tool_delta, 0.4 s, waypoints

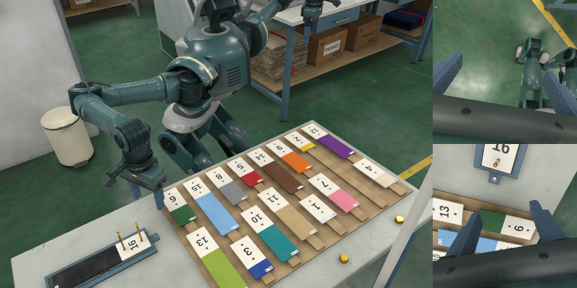R -212 646 574, -2 100 -1, -87 -1 50, 66. L 356 556 1356, 1 100 0, -47 1 -88, 110. Base. Camera 1570, -4 63 77, 100 6 0

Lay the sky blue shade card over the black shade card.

R419484506501499447500 L500500500499500501500 B500500500
